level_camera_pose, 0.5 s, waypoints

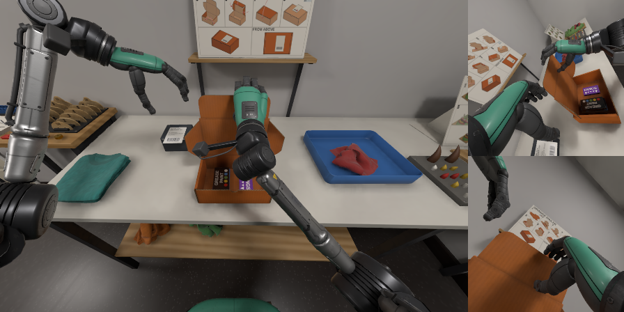R 20 194 420, 0 42 91, 0 -91 42, 60, tips 15 10 125, 21 84 125, 4 84 125, -12 85 122, -27 87 109. L -172 179 393, 19 98 9, -88 21 -42, 75, tips 15 -2 125, 21 -92 126, 4 -92 125, -12 -93 122, -28 -94 107. Base. Head 0 35. Camera 472, 0 69 73, 100 0 0
R505549355500542591500409542060t500500500i500500500m500500500r500500500l500500500 L457545348519598509412521458075t500500500i500500500m500500500r500500500l500500500 B500500500 E500500

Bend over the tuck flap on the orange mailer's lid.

R505554351499542591500409542060 L459547350519598508411521460067t501491501i500504501m500502500r500502500l500502501
